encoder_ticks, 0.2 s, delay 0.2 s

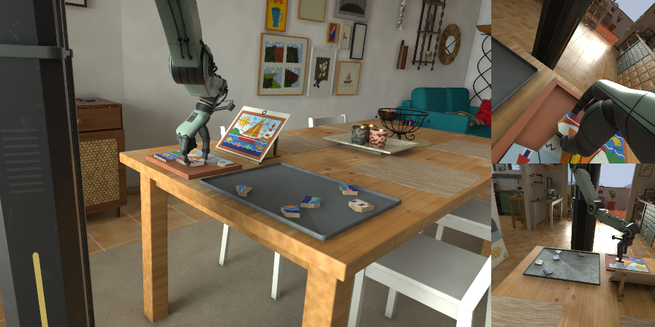R joints -63 37 46 20 -104 -135, 272 498 37, 14 5 -99, -93 -33 -15, 32, tips 19 21 149, 19 91 150, 8 54 76, -13 52 68. Torso joints 698. Base. Camera -23 -691 371, 36 89 -27, 93 -36 5
1333,2472,2576,2281,862,511,32,19,21,149,19,91,150,8,54,76,-13,52,68,698,0,0,2048

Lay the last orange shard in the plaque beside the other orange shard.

1332,2477,2565,2281,868,509,17,19,33,147,21,80,148,8,53,76,-13,52,68,698,0,0,2048
